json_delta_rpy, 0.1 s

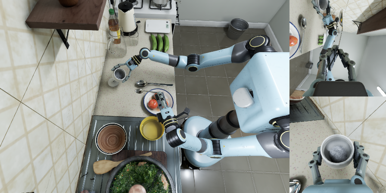R 800 -210 114, 75 48 -46, 66 -57 48, 85. L 543 6 276, 30 -95 -5, 15 0 99, 2. Camera 606 399 965, 1 -48 -88, -100 -4 1

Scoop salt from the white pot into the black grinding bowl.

{"right": {"position": {"x": -0.6, "y": -0.6, "z": 5.2}, "rotation": {"roll": -2.0, "pitch": -2.6, "yaw": 2.3}, "grip": 0.72}, "left": {"grip": 0.00}}
